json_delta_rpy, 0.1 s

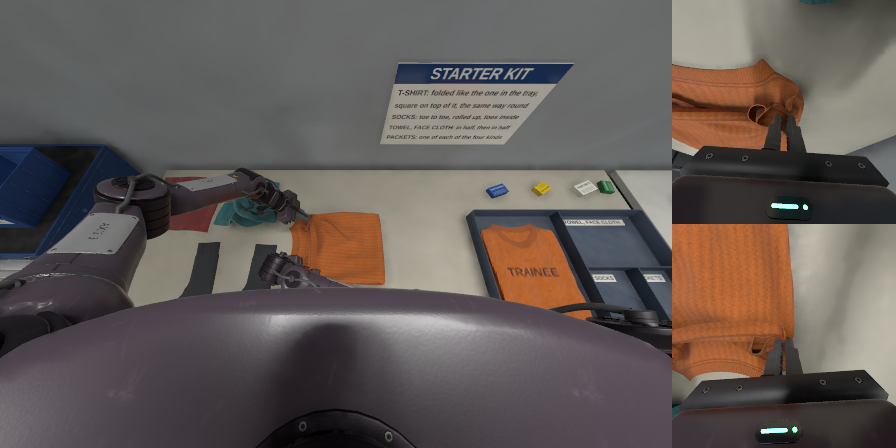R 294 111 42, 10 -21 -97, -99 -2 -10, 4. L 531 119 40, 1 -56 -83, 100 1 0, 7. Base. Head 0 63. Camera 119 2 801, 45 0 -89, 0 -100 0

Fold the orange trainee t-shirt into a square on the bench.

{"right": {"position": {"x": -0.1, "y": 0.8, "z": -0.7}, "grip": 0.11}, "left": {"grip": 0.11}}
